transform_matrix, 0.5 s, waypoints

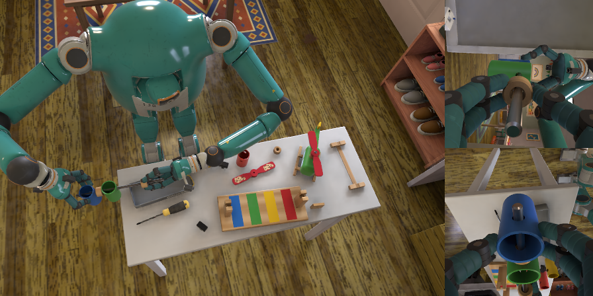R 440 -282 216, 2 38 -93, -100 3 -1, 36, tips 0 -27 145, 12 26 146, -12 26 146. L 439 -94 203, 17 -98 -5, -1 -5 100, 22, tips 0 21 145, 12 -18 146, -12 -18 146. Base. Camera 853 -1 1238, -42 15 -90, 23 97 6
right matrix: -0.024 -1.000 0.015 0.440 -0.926 0.028 0.376 -0.282 -0.376 -0.005 -0.926 0.216; gripper: 0.036; thumb: 0.000 -0.027 0.145; index: 0.012 0.026 0.146; middle: -0.012 0.026 0.146
left matrix: 0.985 -0.011 0.175 0.439 0.174 -0.048 -0.984 -0.094 0.019 0.999 -0.045 0.203; gripper: 0.022; thumb: 0.000 0.021 0.145; index: 0.012 -0.018 0.146; middle: -0.012 -0.018 0.146
base: 0.000 0.000 0.000

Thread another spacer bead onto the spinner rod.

right matrix: -0.024 -1.000 0.015 0.439 -0.925 0.028 0.379 -0.282 -0.379 -0.005 -0.925 0.216; gripper: 0.021; thumb: 0.000 0.008 0.129; index: 0.012 0.001 0.138; middle: -0.012 -0.001 0.136
left gripper: 0.028; thumb: 0.000 0.025 0.145; index: 0.012 -0.021 0.147; middle: -0.012 -0.023 0.147
